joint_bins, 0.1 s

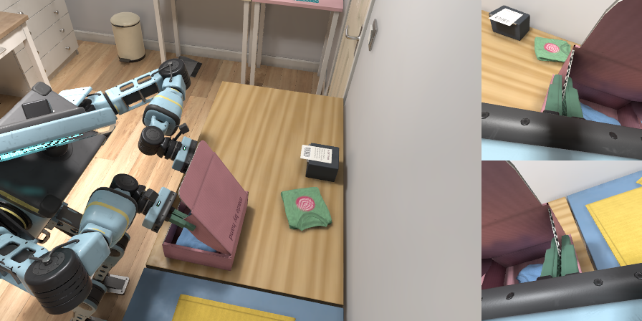R joints 149 23 -105 127 -139 95 113, 553 -69 964, 92 -6 -38, -8 -100 -4, 2. L joints 143 42 -100 135 -146 92 102, 557 158 966, 92 6 -38, 9 -99 6, 2. Torso joints 267. Base. Camera 769 -618 1813, -11 69 -71, 98 20 4

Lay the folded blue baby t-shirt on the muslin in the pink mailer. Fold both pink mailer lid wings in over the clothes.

127 128 126 130 124 130 131 7 127 129 126 131 123 129 129 7 128 128 128 128
